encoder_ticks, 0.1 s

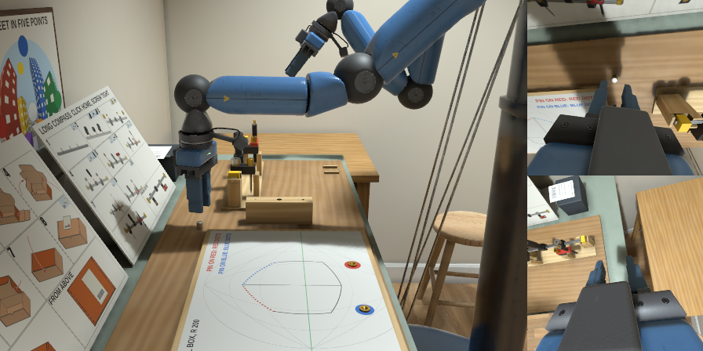R joints 9 -1 144 6 -107 -6, 459 -257 260, 59 0 -80, 0 -100 0, 40. L joints 7 40 52 0 -93 -23, 655 289 69, 0 0 -100, -27 -96 0, 29. Torso joints 765. Base. Camera 494 1310 475, 3 -95 -32, -100 -3 -1
2156,2037,3692,2116,827,1982,40,2131,2503,2645,2047,994,1790,29,765,0,0,2048

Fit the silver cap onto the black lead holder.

2156,2037,3691,2116,827,1982,40,2130,2505,2636,2046,1001,1790,29,765,0,0,2048
